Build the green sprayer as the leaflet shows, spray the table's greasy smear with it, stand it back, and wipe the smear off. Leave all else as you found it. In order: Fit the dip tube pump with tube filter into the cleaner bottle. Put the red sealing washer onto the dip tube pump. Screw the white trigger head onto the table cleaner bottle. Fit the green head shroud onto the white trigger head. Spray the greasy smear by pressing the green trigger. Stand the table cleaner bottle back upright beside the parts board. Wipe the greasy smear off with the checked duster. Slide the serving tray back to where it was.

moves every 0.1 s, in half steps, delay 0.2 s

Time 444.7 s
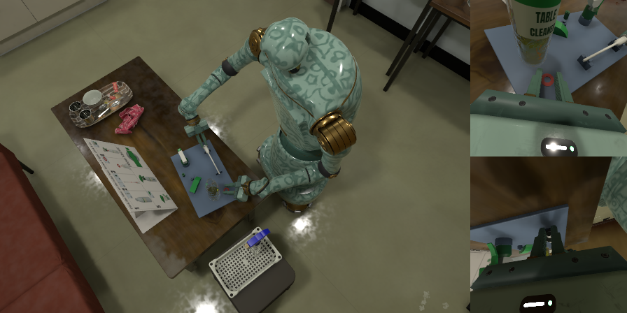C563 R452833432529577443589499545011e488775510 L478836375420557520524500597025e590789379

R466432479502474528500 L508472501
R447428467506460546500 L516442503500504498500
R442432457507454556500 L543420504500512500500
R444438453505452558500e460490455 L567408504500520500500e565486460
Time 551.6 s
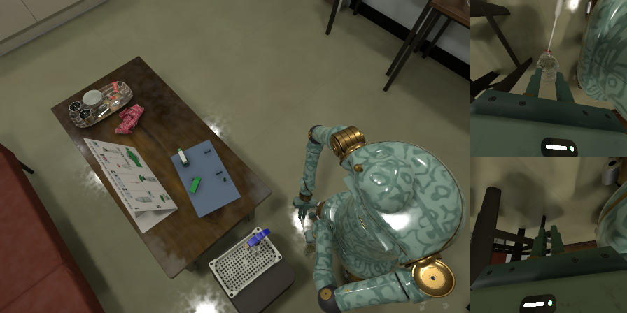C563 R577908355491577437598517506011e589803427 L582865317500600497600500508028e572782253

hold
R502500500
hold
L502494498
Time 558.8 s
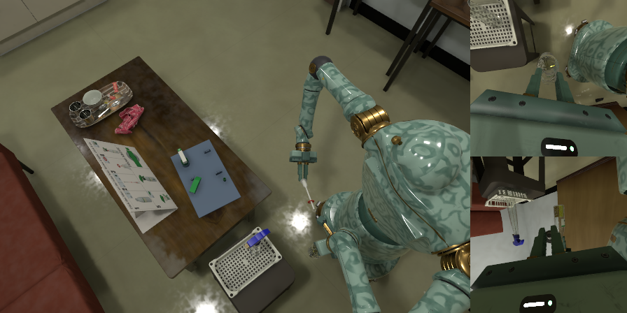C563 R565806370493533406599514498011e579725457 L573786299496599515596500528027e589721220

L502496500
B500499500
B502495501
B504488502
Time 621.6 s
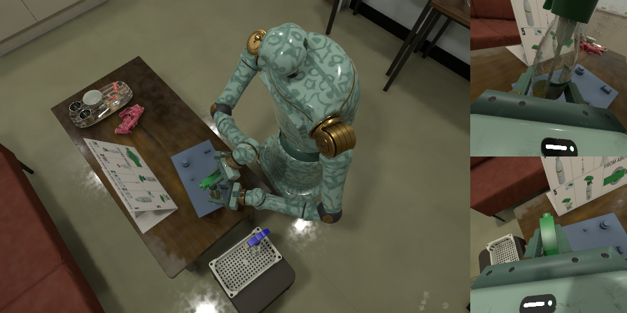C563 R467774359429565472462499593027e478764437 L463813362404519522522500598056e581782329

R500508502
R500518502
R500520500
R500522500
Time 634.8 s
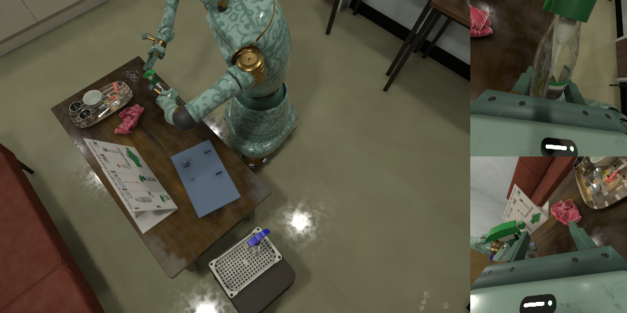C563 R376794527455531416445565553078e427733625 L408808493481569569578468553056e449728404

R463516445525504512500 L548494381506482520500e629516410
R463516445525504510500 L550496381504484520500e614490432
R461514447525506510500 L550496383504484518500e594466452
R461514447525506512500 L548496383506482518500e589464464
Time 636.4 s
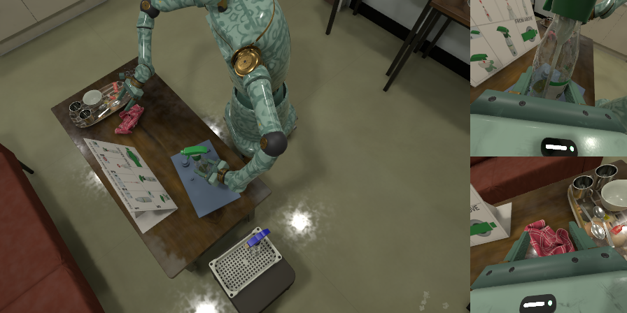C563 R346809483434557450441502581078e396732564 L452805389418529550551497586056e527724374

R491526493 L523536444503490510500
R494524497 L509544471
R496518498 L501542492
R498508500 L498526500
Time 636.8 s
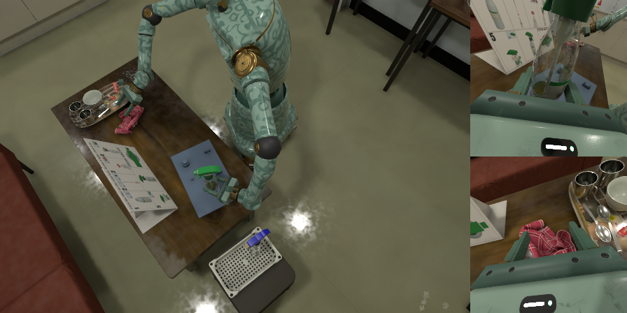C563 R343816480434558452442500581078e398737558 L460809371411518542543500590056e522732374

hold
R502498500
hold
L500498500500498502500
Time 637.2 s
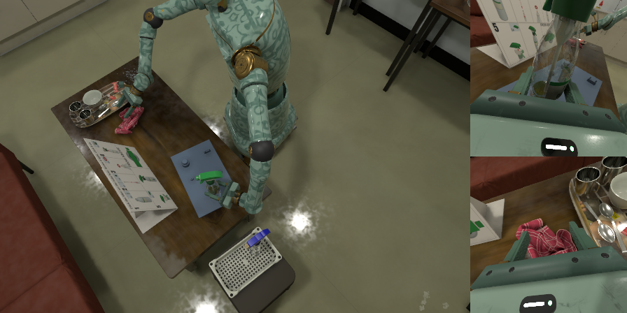C563 R342818479434557452442500581078e399739557 L461815370411518542542500591056e518739375

hold
R500512500500500500506 L500504500
R500534500 L502514500500500502500
R500552498 L502518502500500504500
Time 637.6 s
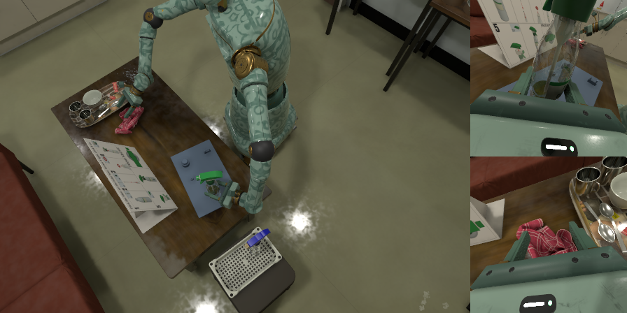C563 R343818479434558452442500581078e399739557 L461815370410517541542500591056e518739375

R500562498 L502514502
R500556498500498502500 L500508500
R500546500 L502506500498500500500
R500532500 L502506500498500500532
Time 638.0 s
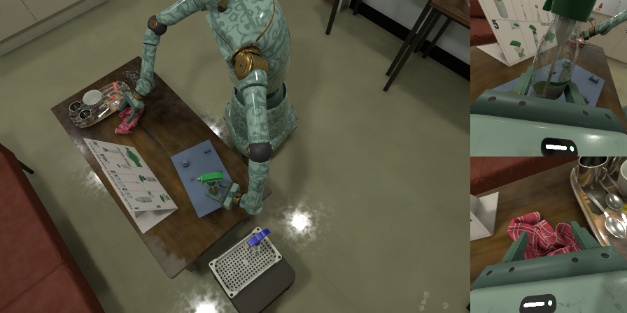C563 R342829479434558452441500581084e403748552 L461818370410516541542500591056e516743377

R500518498
R500508500
hold
R504502502500500500490 L514498497500494500500
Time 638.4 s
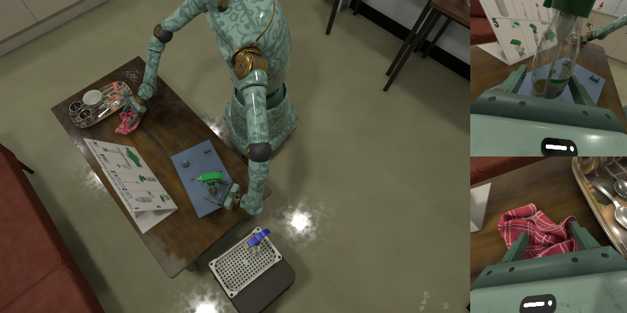C563 R342836478434557452441500581084e407755549 L461819370410516541542500591088e516744377

R504502502500500500490 L537498489500484500500
R504500504502500500490 L561494481500476498500
R504500504502500500490 L572490480497472494500
R502502504500500500490 L575486481496474482500
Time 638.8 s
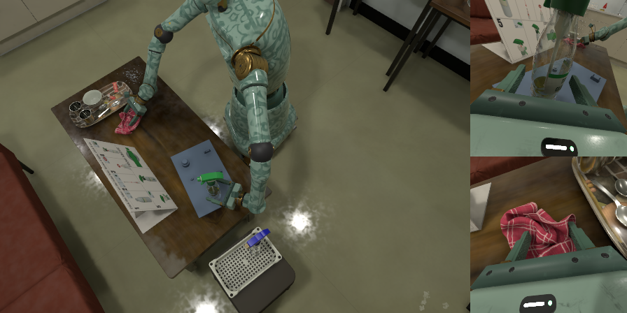C563 R342837478434557451441500581074e407755549 L465819368408516536536501593088e518743377

R502502502500500500490 L571480488495480470500
R502500504502500498490 L562480497493488466500
R502500504502500498490 L544484502493494468500
R502502504500500500490 L526490504496498478500
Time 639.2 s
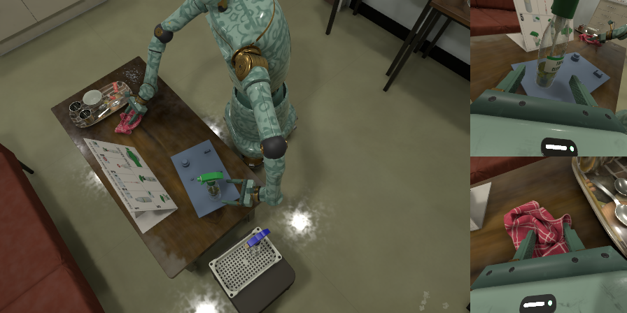C563 R343837479433557451441500581054e407755550 L481816365406529517518500598088e530730375

R504500502500500500490 L512494501
R504500502500500500490
R502500502500500500490
R502490502500500500490 L500498502500500500500
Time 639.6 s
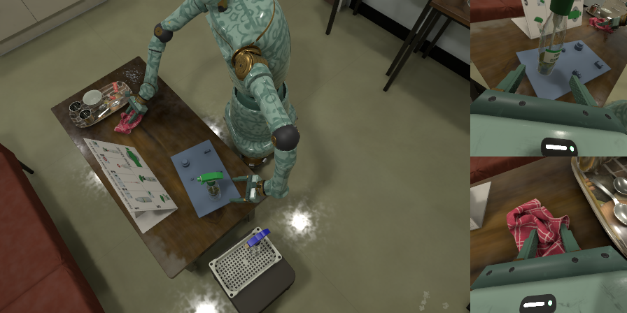C563 R343837479434557452441500581034e407755550 L487813365411544513515501599088e537719376

R502472502500500500490
R500454500500500500490
R500446500500500500490 L500500500
R502450500500500500493e477454514
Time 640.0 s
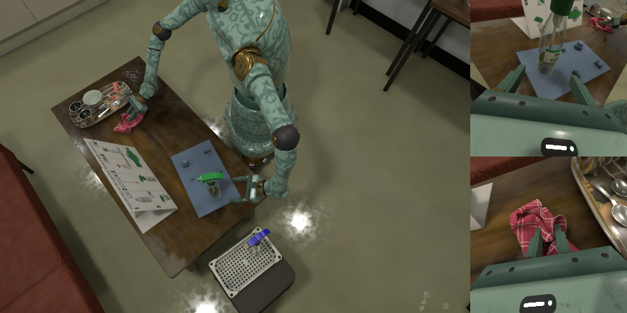C563 R344834480434557451441500581019e405753553 L487813365411544513515501599088e537719376

R500460502500500500495
R500474502
R500488500
L500498500
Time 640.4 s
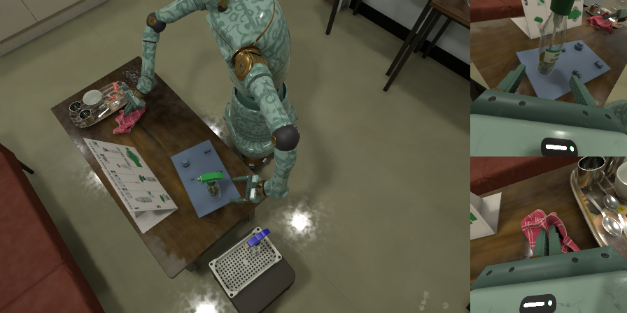C563 R344824480434557452441500581005e400744556 L487814365411544514515501599088e537719376

hold
hold
R502466504498500504500
R507434513495502507500
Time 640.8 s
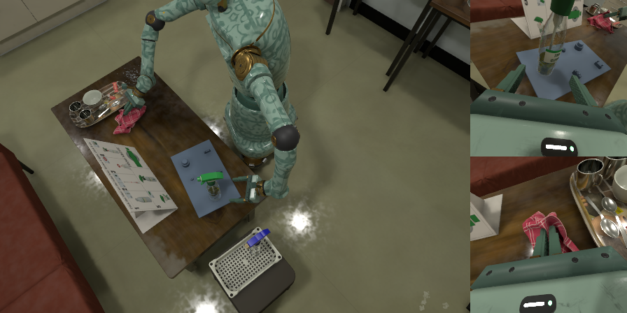C563 R344823480434557452441500581005e400742557 L487813365411544514515501599088e537719376

R520420542493512509500
R533426573495522508500
R543452601496530504500
R551484618498536498500e514502585
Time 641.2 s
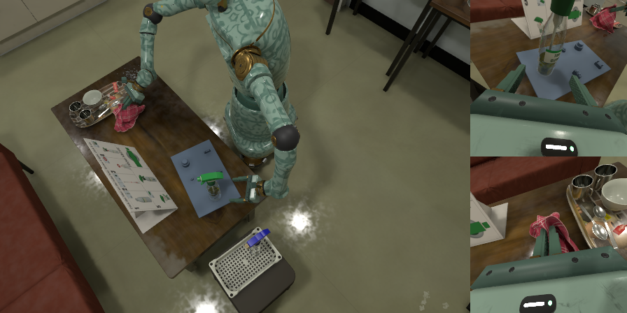C563 R346812484430553453444500583005e398737565 L487813365411544514515501599088e537719376

R551500628500538498500e521512580
R550506630502540498500e527518576
R538520633502544496500e530524568
R520534631502548496500e531528553
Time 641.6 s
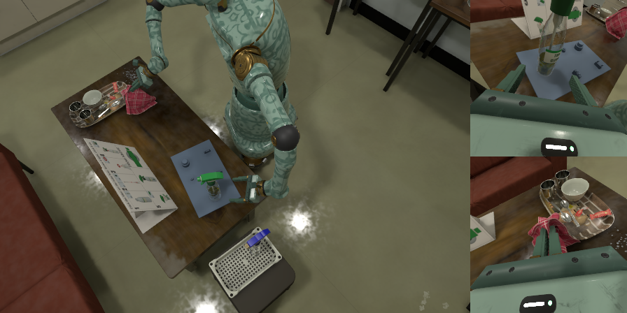C563 R357805508420552471466501594005e400736584 L487813365411544514515501599088e537719376

R488558617502548496500e524532526
R463576602502546496500e514534499
R449582581502540496500
R448578565502534496500
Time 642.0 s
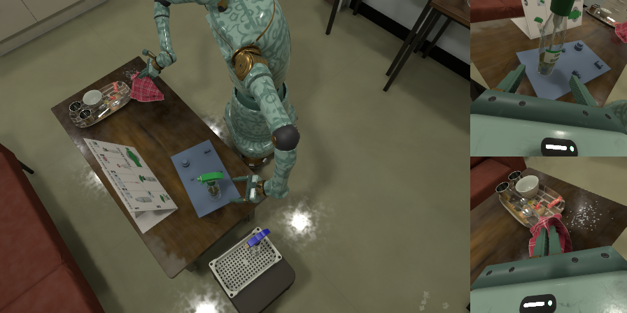C563 R360813535416555499499501600005e406741596 L487813365411544513515501599088e537719376

R458562548500524498500
R471550537500514498500
R482540528500508498500
R490532519
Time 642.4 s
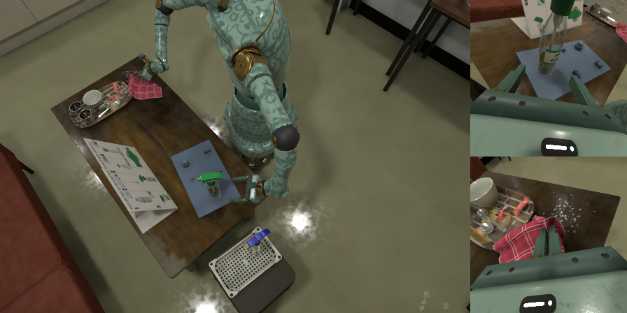C563 R349829550420557519524500597005e407749590 L487813365411545513515501599088e537719376

R495518510
hold
hold
hold
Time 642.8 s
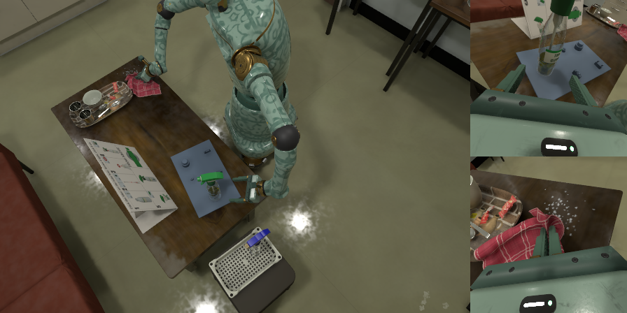C563 R346836554421557522527500596005e408752588 L487813365411544513515501599088e537719376

hold
hold
R500504504
R498504520
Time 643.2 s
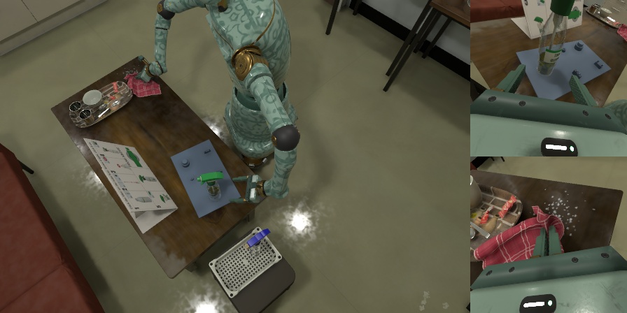C563 R346836554421557522527500596005e408752588 L487813365411544514515501599088e537719376

R495504539
R491502557
R488502569
R487502575
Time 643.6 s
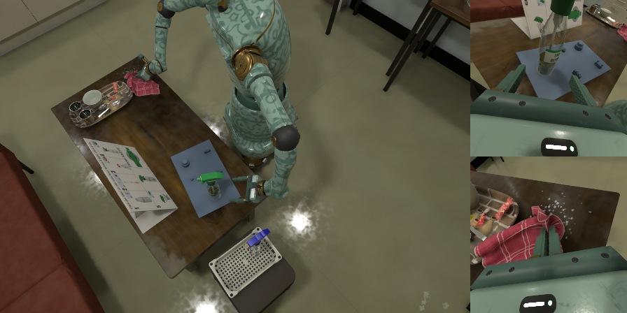C563 R346836558421557522527500596005e408751590 L487813365411544514515501599088e537719376

R487502575
R482504564
R476502546
R479502508
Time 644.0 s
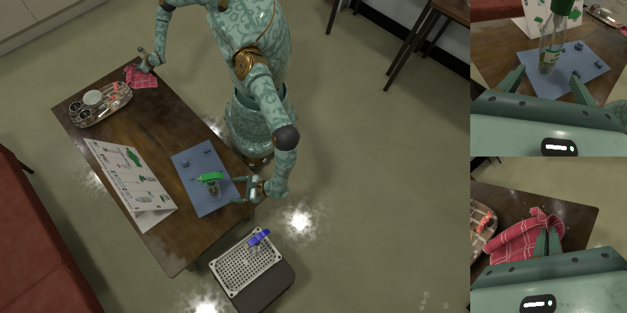C563 R342836573421557522527500596005e411748599 L487813365411544514515501599088e537719376

R487502467
R500502432
R512502413
R520502404
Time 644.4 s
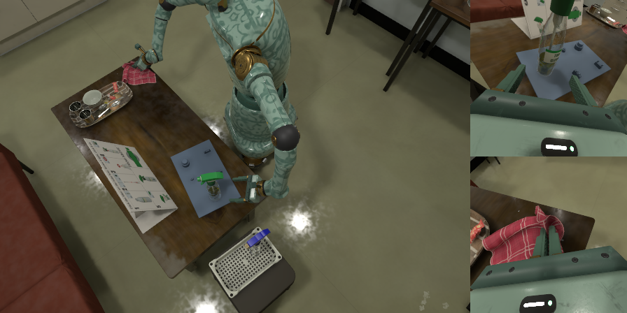C563 R338836575421557522527500596005e410748598 L487813365411544514515501599088e537719376

R520504404
R509504419
R497502444
R485504485
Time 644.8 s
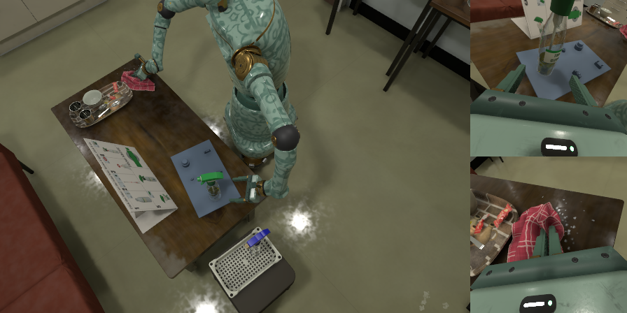C563 R341836555421557522527500596005e408752588 L487813365411544514515501599088e537719376

R476504526
R475502562
R480500588
R483502598
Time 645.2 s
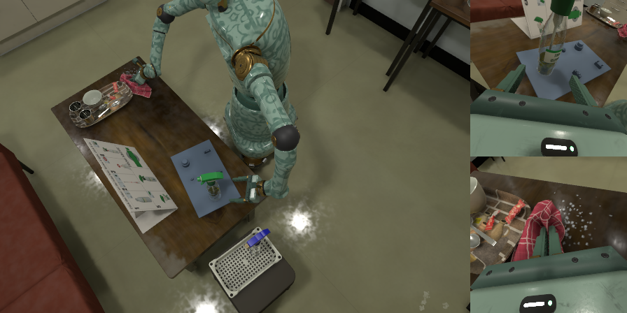C563 R338836551421557522527500596005e407754583 L487813365411544513515501599088e537719376

R482502594
R478502574
R474502550
R479502508
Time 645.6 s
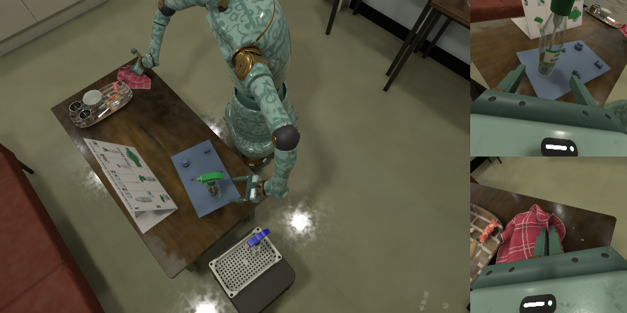C563 R334836570421557522527500596005e409750594 L487813365411544513515501599088e537719376

R487502465
R500502430
R512500411
R520502404
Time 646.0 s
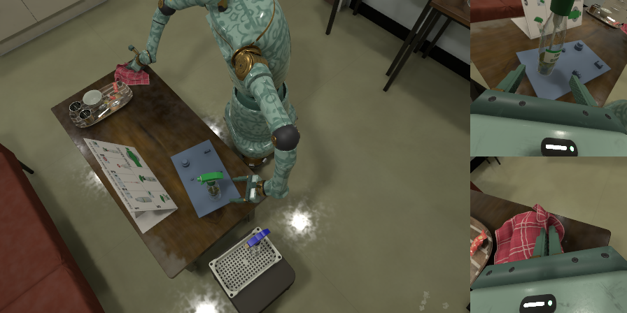C563 R329836573421557522527500596005e409751592 L487813365411544514515501599088e537719376

R520502408
R518502430
R514504455
R510504479
